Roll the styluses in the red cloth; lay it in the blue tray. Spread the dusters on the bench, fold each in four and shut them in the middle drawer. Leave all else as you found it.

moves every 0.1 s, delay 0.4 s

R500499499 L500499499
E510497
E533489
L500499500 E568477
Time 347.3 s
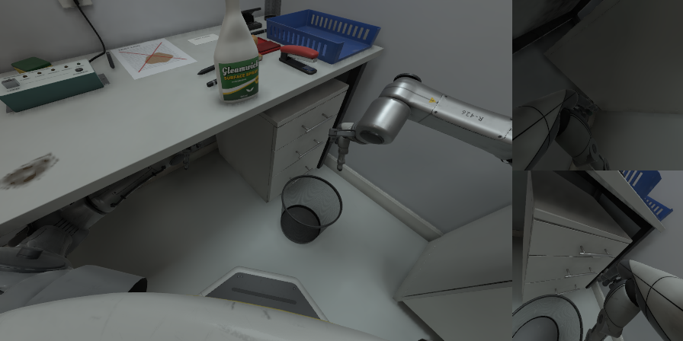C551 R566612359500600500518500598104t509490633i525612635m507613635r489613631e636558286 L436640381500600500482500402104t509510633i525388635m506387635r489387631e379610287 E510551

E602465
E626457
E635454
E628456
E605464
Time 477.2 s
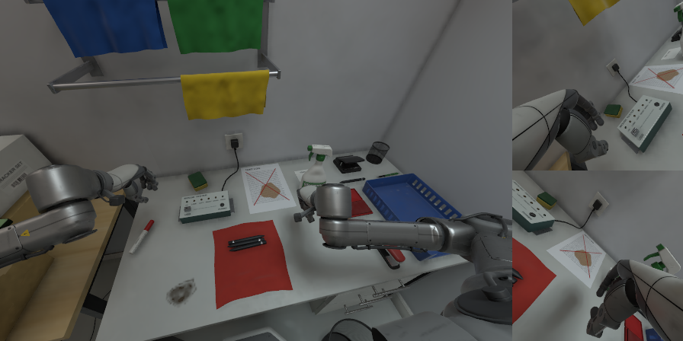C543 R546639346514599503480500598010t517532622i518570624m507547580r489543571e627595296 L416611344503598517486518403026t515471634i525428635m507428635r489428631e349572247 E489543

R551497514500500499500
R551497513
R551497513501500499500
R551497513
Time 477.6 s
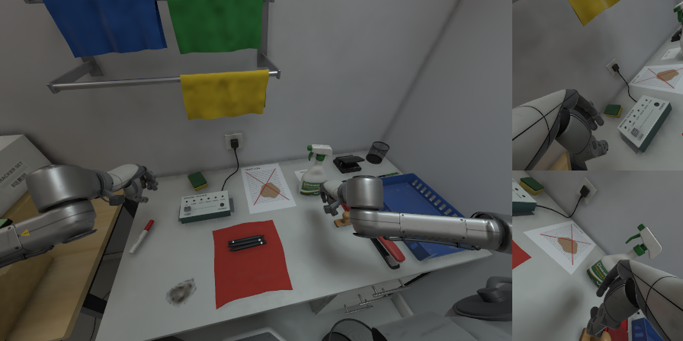C543 R567638352515599503480500598010t517532622i518570624m507547580r489543571e641578285 L416611344503598517486518403026t515471634i525428635m507428635r489428631e348572247 E489543

R551497514
R544499520501501499500
R532501527501501498500
R524502532501500497500
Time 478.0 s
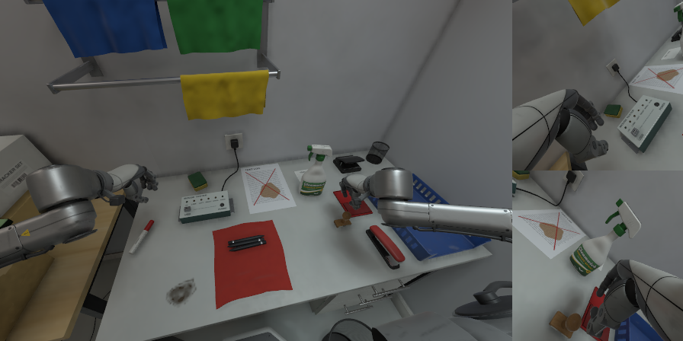C543 R587637358516599503480500598010t517532622i518570624m507547580r489543571e648560277 L416611344503598517486518403026t515471634i525428635m507428635r489428631e348572247 E489543

R523502533501500497500
R523502533501500497500
R523502533501501497500
R523502533501501497500
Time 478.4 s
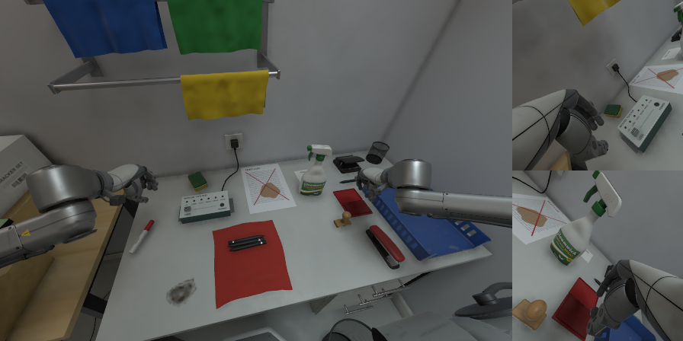C543 R604637368518598503480500598010t517532622i518570624m507547580r489543571e649552274 L416611344502598517486518403026t515471634i525428635m507428635r489428631e348572247 E489543

R522502533501500497500
R516505534501500498500e489515523
R508508536e486521525
R503512536e483525528
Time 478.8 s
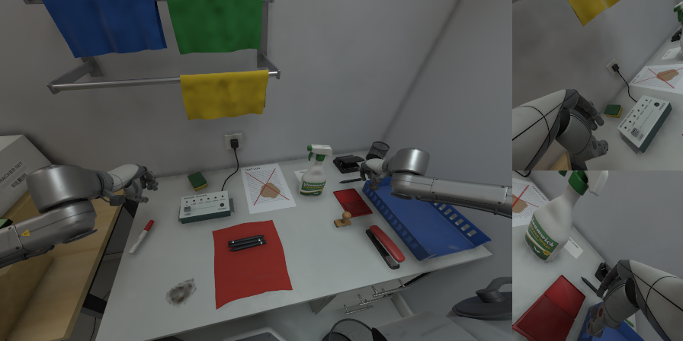C543 R614638382521598504481500598010t517532622i518570624m507547580r489543571e647557280 L416611344502598517486518403026t515471634i525428635m507428635r489428631e348572247 E489543

R501514536
R501513536
R501513536
R501518526
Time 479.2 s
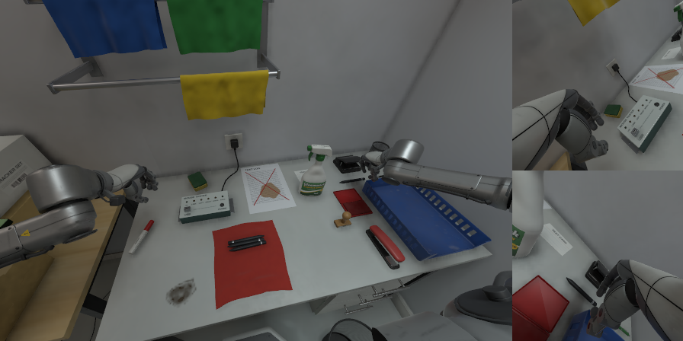C543 R620641396523597504481501598010t517532622i518570624m507547580r489543571e642563288 L416611344502598517486518403026t515471634i525428635m507428635r489428631e348572247 E489543

R501526513
R502532503
R502533500
R501524499
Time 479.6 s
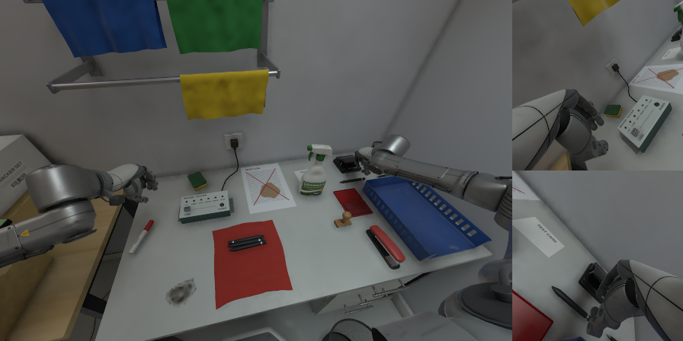C543 R621647411523597504481501598010t517532622i518570624m507547580r489543571e634572300 L416611344502598517486518403026t515471634i525428635m507428635r489428631e348572246 E489543

hold
hold
hold
hold
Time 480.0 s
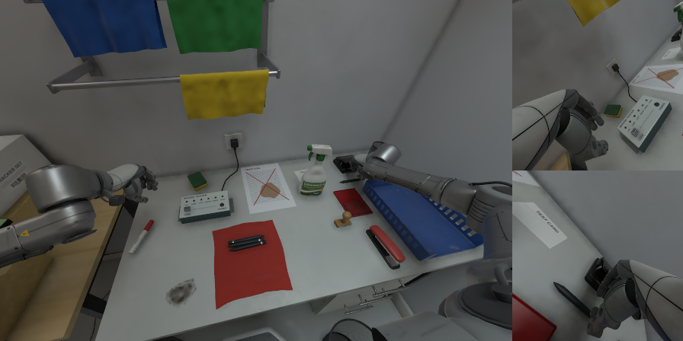C543 R622660413523597504481501598010t517532622i518570624m507547580r489543571e629581304 L416611344502598517486518403026t515471634i525428635m507428635r489428631e348571246 E489543

hold
hold
R498499499
hold
hold
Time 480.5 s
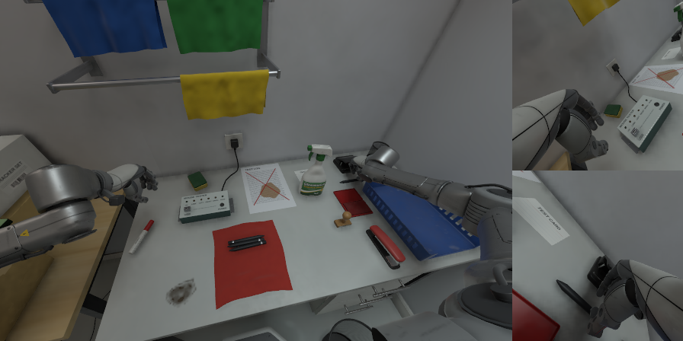C543 R622661413524597505481500598010t517532622i518570624m507547580r489543571e628583304 L416611344502598517486518403026t515471634i525428635m507428635r489428631e348571246 E489543

hold
R500501498
R500505498
R499507498
R499507498
R500507498
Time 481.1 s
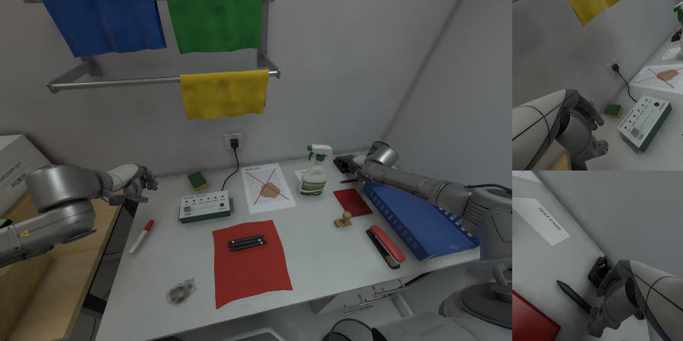C543 R622661413524597505481500598010t517532622i518570624m507547580r489543571e628583304 L416611344502598517486518403026t515471634i525428635m507428635r489428631e348572246 E489543

R500507498
R500507498
R499506498
R499504499
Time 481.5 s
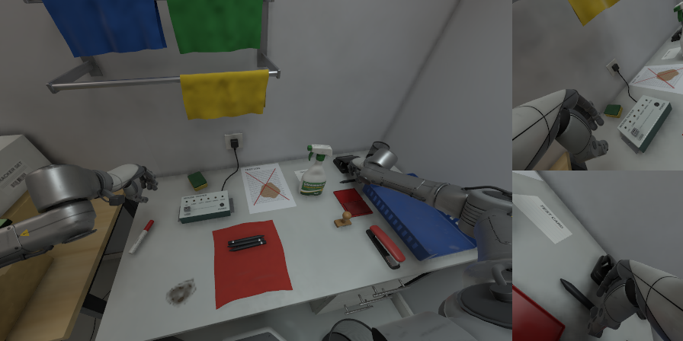C543 R622664413523597504481500598010t517532622i518570624m507547580r489543571e627585304 L416611344502598517486518403026t515471634i525428635m507428635r489428631e348572246 E489543

hold
R500499499
Ri500501500
hold
